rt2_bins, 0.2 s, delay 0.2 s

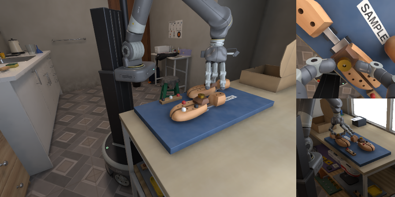R 546 -88 93, 0 0 -100, 10 -99 0, 36, tips 0 -31 158, 30 124 157, 0 28 160, -30 123 158. Base. Camera 497 -854 343, -34 83 -43, 93 36 -5

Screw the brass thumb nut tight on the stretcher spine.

0 129 128 128 127 128 205 194 128 128 128 128 128 128 128 128 128 128 128 128 128 128 128
